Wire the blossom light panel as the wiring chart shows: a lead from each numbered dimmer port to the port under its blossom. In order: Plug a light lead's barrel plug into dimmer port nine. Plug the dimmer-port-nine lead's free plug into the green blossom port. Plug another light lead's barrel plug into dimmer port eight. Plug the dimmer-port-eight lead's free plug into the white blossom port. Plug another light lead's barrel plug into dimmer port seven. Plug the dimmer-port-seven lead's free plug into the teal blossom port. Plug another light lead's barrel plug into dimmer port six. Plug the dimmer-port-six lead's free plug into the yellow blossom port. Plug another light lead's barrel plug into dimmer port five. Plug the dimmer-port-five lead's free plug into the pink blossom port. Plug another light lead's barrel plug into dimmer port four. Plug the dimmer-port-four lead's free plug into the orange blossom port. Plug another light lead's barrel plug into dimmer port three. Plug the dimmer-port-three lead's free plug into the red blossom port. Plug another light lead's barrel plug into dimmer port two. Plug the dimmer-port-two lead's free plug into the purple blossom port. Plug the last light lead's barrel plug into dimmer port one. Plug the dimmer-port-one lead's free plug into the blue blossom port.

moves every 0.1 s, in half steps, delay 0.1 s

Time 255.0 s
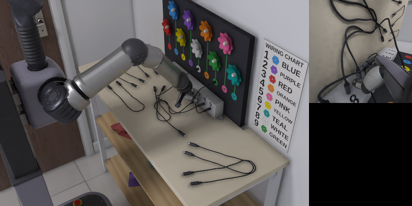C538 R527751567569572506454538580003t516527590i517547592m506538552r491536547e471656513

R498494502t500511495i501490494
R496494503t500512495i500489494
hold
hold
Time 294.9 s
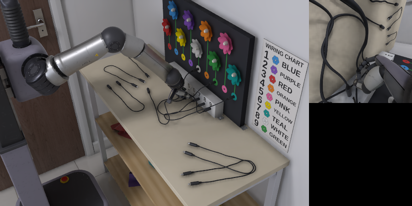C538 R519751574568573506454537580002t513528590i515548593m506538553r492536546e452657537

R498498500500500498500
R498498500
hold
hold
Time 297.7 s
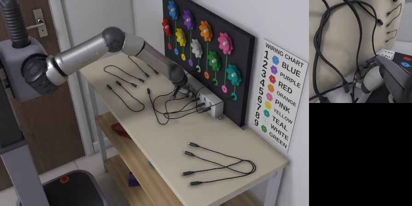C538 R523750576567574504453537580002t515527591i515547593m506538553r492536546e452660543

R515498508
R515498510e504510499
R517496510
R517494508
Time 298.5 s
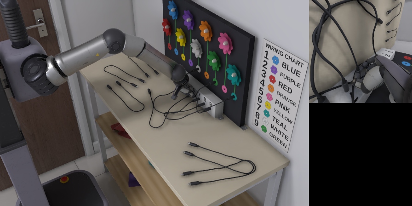C538 R524750577567574504453537580002t517528590i516547593m506538553r492536546e453661543

R512496502
hold
hold
R504496503
R498498502
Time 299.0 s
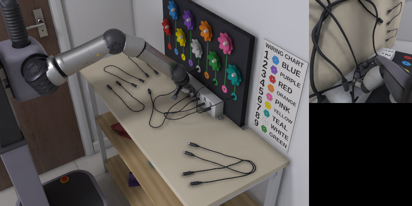C538 R524750577567574504453537580002t517528590i516547593m506538553r492536546e453661543

R496498501
R494498499
hold
hold
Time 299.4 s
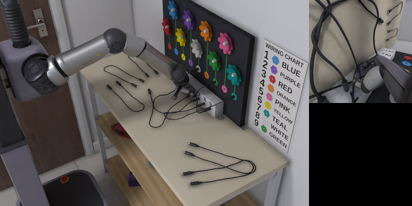C538 R524751577567574504454538580002t516528591i516547593m506538553r492536546e453660542

R496496501t501520488i504480485
Rt501515492i503484489m500500499
Rt500511495i502488493
hold
hold
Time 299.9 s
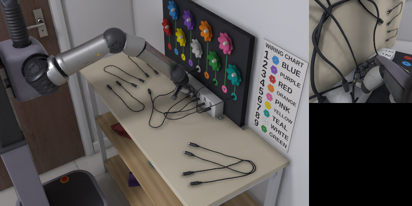C538 R524750576567574504454538580002t516528591i516547593m506538552r492536546e452660542

Rt500512494i502488492
hold
R498498502
R501496504t501513494i503487492m500500501
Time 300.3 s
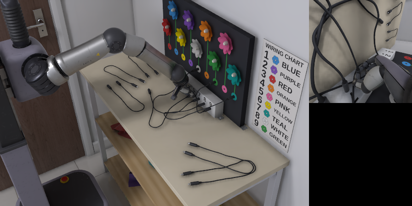C538 R524750576567574504454538580002t515528591i515547593m506538552r492536546e452660542

R503496504t501512494i503488492
R505494505t501514493i503486491
R506494503t501516491i504485489
R508494503t501518490i504483488
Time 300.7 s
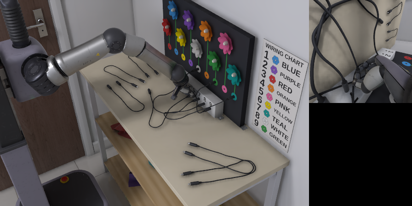C538 R524750577567574504454538580002t516528591i515547593m506538553r492536546e452660543

R510496503t501519489i504481486
R512496502t501521487i505480484
R513498504t501522486i505479483
R515498504
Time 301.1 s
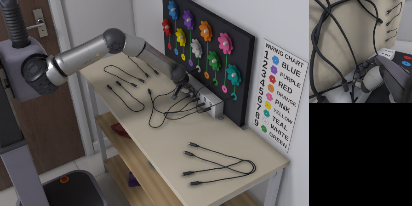C538 R524750577567574504454537580002t517528591i516547593m506538553r492536546e453661543

R515496506
R515496508
R517494508
R517492508
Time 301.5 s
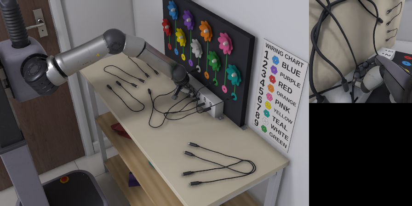C538 R524750577567574504453537580002t518528591i516547593m506538553r492536546e453662543

R519492506
R519492504
R518494502
hold
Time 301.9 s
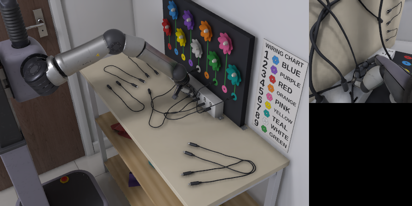C538 R525750577567574504453537580001t519528591i516547593m506538553r492536546e453662544

R519494504
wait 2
R508496503
R500496500
R496498499
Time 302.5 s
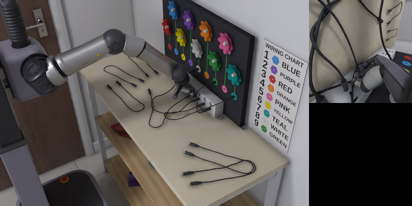C538 R525750577567574504453538580001t519528591i515547593m506538553r492536546e453661543

R494498497500502500500
hold
hold
R496496499t500520487i505480485
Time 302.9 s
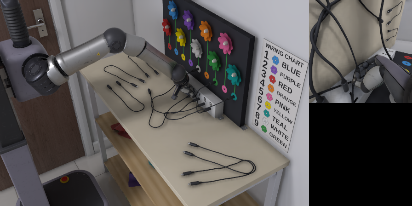C538 R524750577567574504454537581001t518528591i515547593m506538553r492536546e453660543

Rt500522486i505479483
hold
hold
Rt500519488i504481485r500500501
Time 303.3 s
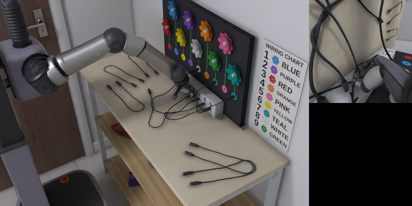C538 R524750577567574504454537581001t517528592i515547594m506538553r492536546e452660543

Rt499510494i502491492m500499504r500499504
Rt498498498i500505497m500499507r500498508
Rt497493500i499510498m499501507r500499506
Rt497491501i499510499m500500504r500499505
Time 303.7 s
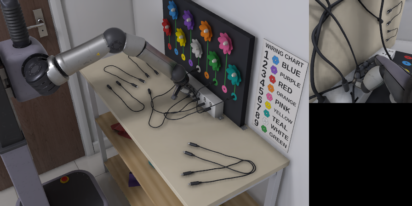C538 R524750576567574504454537581005t515527590i515552591m505537559r492535553e452660543

Rt498494500m500500502
Rt500498499i500502500m500499502
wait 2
Ri500499500
R496496501
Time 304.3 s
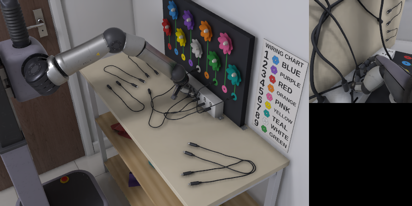C538 R524750577567574504454537581013t514521590i515558591m505536562r492534555e452660543

R494490503
R488482504
R480474501
R465468493
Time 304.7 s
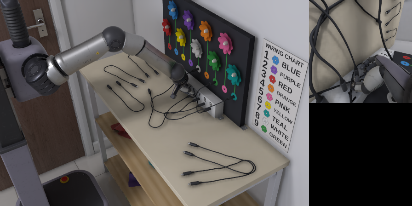C538 R522748577567574504454537581013t514521590i514557591m505536562r492534555e451657543

R445464483
R429458467e471426449
R417450451
R412440449502492502500
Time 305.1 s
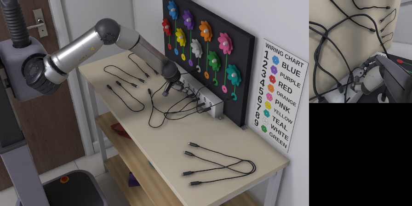C538 R512741572567574504455537581013t514521590i514557591m505536562r492534555e447645535

R412430463506480503500
R420424491511464507500
R432424519513448510500
R443438540516438514500e485484494
